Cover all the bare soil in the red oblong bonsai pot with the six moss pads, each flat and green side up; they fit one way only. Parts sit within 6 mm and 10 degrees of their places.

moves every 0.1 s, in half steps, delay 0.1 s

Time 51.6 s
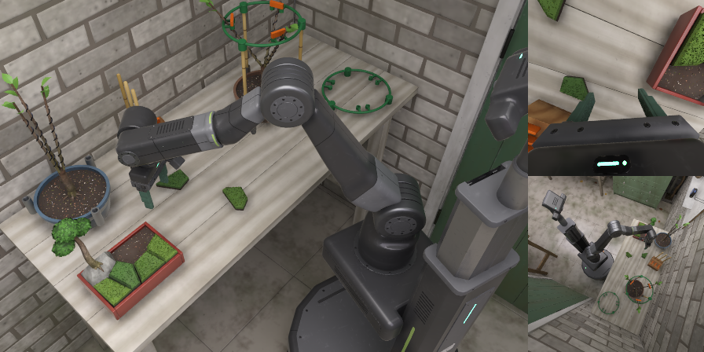C549 R429749463499600500474499403078e510651438

R524524599502490499500
R517530566502492499500
R511530534
R504520513
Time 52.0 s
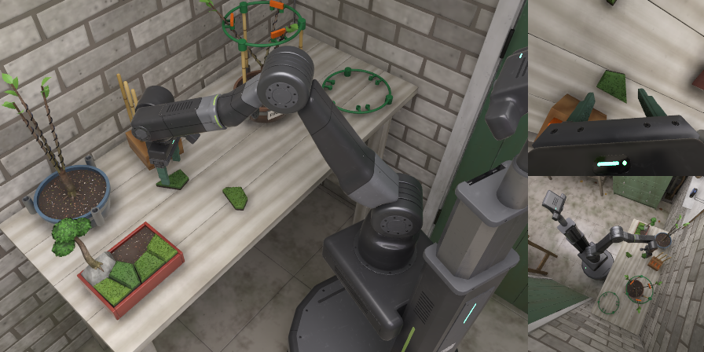C549 R433756478500600500480500402078e508654446

hold
hold
hold
hold
R503498497
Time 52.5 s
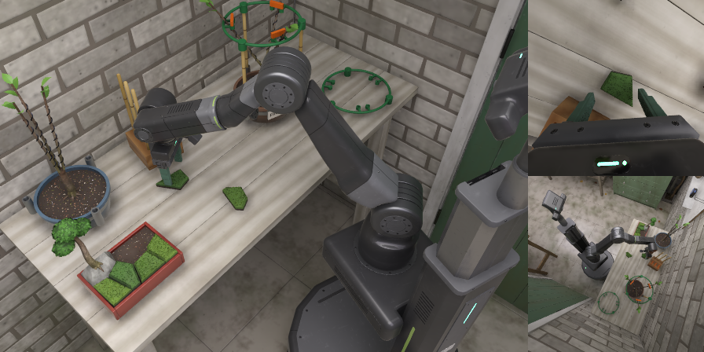C549 R433757479500600500480500402078e508654446

R503496495
hold
hold
hold
R503516501500500500497
